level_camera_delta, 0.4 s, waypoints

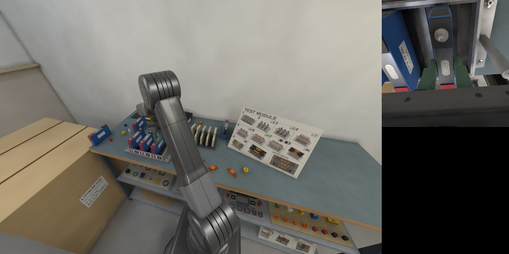R -215 583 611, -4 99 -16, 96 0 -28, 26. Base. Head 17 38. Camera 684, 0 62 79, 100 0 0

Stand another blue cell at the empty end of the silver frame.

R500495500500500500515 B500500500 E499500
